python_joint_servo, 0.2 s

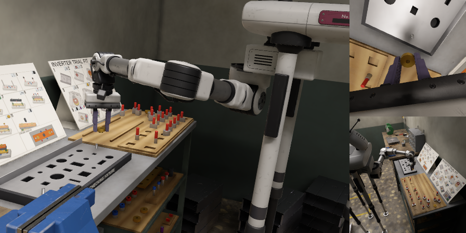R joints -81 102 88 108 78 88 15, 668 212 948, 1 0 -100, 66 75 1, 28. Torso joints 617. Camera -30 1107 1294, 42 -87 -25, -89 -45 9
arm.servo_j([-1.419, 1.779, 1.532, 1.881, 1.366, 1.533, 0.264])
arm.gripper.move(0.028)
torso.move(0.617)

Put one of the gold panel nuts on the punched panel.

arm.servo_j([-1.472, 1.768, 1.553, 1.868, 1.378, 1.524, 0.236])
arm.gripper.move(0.000)
